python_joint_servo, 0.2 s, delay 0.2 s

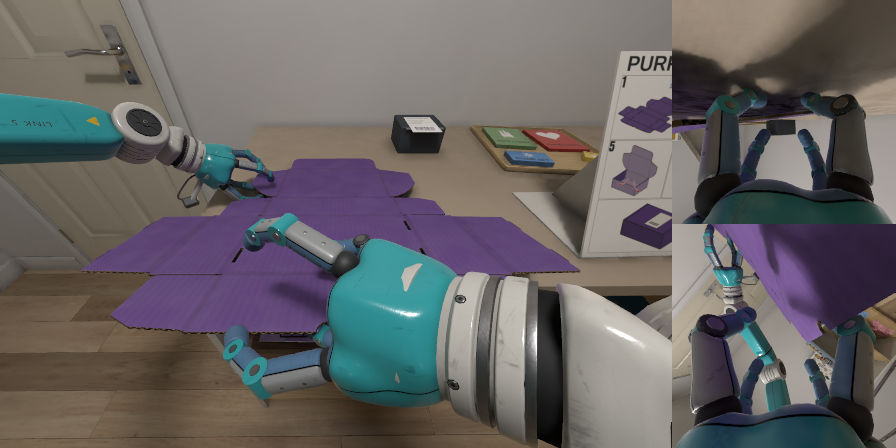R joints -24 -6 -40 133 -162 62 52, 272 39 139, 49 76 -43, -84 54 0, 79, tips 0 -46 123, 45 0 123, 0 46 123, -46 0 123. L joints 51 38 -65 61 -73 28 83, 613 166 29, 44 -62 -65, 33 79 -52, 52, tips 0 33 123, 33 0 123, 0 -33 123, -33 0 123. Torso joints 504. Base. Head 0 41. Camera 160 0 306, 75 0 -66, 0 -100 0
right.servo_j([-0.426, -0.104, -0.704, 2.319, -2.827, 1.081, 0.901])
right.gripper.move(0.079)
right.move_thumb(0.000, -0.046, 0.123)
right.move_index(0.045, 0.000, 0.123)
right.move_middle(0.000, 0.046, 0.123)
right.move_ring(-0.046, 0.000, 0.123)
left.servo_j([0.887, 0.657, -1.135, 1.059, -1.271, 0.491, 1.450])
left.gripper.move(0.052)
left.move_thumb(0.000, 0.033, 0.123)
left.move_index(0.033, 0.000, 0.123)
left.move_middle(0.000, -0.033, 0.123)
left.move_ring(-0.033, 0.000, 0.123)
torso.move(0.504)
base.move(0.000, 0.000, 0.000)
head.move(0.000, 0.719)

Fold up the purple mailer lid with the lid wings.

right.servo_j([-0.424, -0.104, -0.702, 2.319, -2.825, 1.082, 0.902])
right.move_index(0.044, 0.000, 0.123)
right.move_middle(0.000, 0.047, 0.123)
left.servo_j([0.900, 0.619, -1.133, 1.010, -1.267, 0.498, 1.434])
left.gripper.move(0.054)
left.move_thumb(0.000, 0.034, 0.123)
left.move_index(0.036, 0.000, 0.124)
